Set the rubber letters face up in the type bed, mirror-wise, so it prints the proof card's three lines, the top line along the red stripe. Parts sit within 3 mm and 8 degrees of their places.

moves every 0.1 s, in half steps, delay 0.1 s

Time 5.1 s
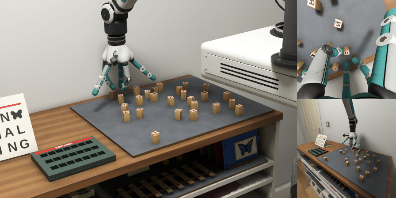C521 R469629619500600500446500584033t500475646i613463629m514520646r486520646l387463629e525505558

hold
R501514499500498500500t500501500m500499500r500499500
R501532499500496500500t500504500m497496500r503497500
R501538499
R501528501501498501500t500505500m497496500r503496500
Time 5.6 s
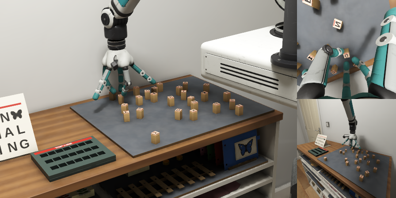C521 R469633619501600500445500583029t500477646i613463629m513518647r487518646l387463629e524507559

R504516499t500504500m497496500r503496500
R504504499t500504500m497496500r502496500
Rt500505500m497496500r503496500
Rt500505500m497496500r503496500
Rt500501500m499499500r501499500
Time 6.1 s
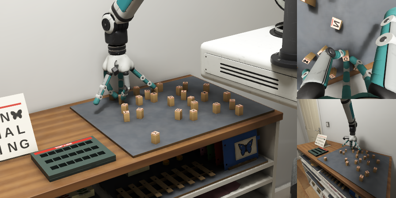C521 R469637619500600500444500583017t500483647i613463629m510513647r490514647l387463629e524510560

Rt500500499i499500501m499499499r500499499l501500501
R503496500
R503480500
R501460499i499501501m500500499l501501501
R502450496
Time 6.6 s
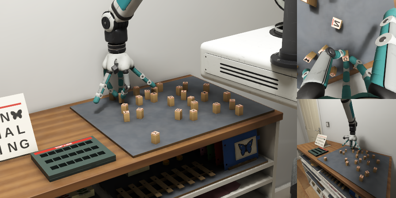C521 R469634619500600500444500583017t500483647i612463630m509512647r490513647l388463630e524509559

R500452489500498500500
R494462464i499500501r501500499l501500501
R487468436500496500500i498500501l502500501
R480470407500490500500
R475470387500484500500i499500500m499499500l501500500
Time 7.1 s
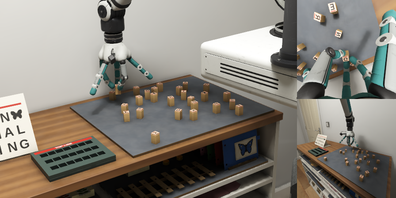C521 R467624609500600501442499581018t500483647i609464632m510513646r490514646l390464632e524498554

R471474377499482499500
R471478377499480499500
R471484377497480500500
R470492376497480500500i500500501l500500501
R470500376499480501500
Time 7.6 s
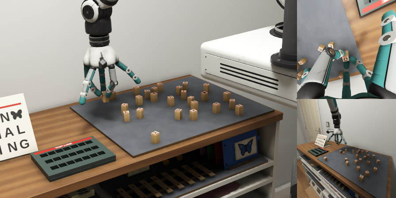C521 R459619576501600501429500570017t500483646i609464632m509513647r490514646l391464632e520484538

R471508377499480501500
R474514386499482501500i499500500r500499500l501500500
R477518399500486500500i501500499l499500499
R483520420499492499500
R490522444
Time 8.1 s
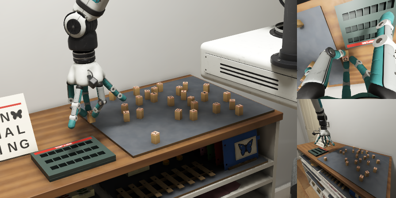C521 R452623544501600501418500558017t500483646i608465634m509513647r490514647l392465634e513482522

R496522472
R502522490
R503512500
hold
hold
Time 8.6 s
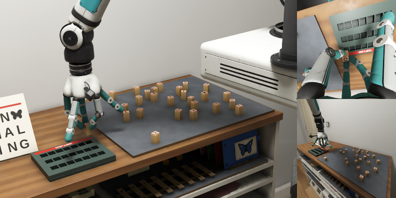C521 R451628541501600500418501558017t500483646i608465633m509512647r490514647l392465633e511485520

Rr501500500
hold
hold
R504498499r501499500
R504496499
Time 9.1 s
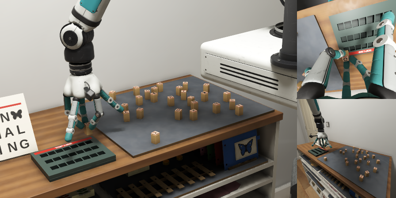C521 R451628541501600500418501558017t500483646i608465633m509512647r490514647l392465633e511485520

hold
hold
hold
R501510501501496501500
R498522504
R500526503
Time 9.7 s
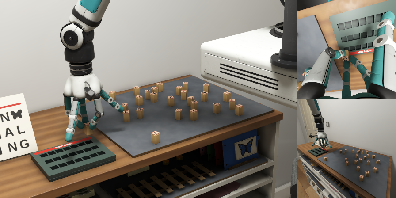C521 R451628541500600500418500557017t500483646i608465633m509512647r490514647l392465633e511485521

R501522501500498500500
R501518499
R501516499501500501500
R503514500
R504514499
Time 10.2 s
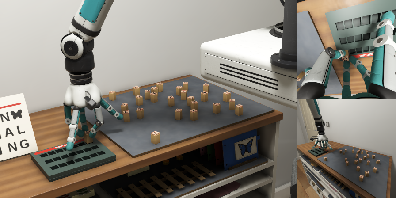C521 R450635541500600501417500556017t500483646i608465633m509512647r490514647l392465633e508490521

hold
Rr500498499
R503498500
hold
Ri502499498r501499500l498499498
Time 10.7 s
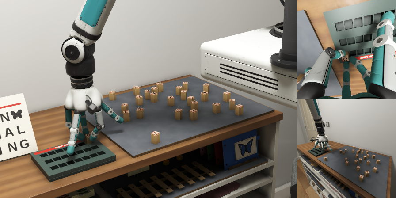C521 R450637541500600501417500556017t500483646i608465633m509512646r490513647l392465633e507491522

Ri501500499r501500500l499500499
R501496499t500499500i501500500m500501500r500501500l499500500
Rm501501500r499501500
Rt500498500r499501500
R503496500i500499500m501502500r499501500l500499500
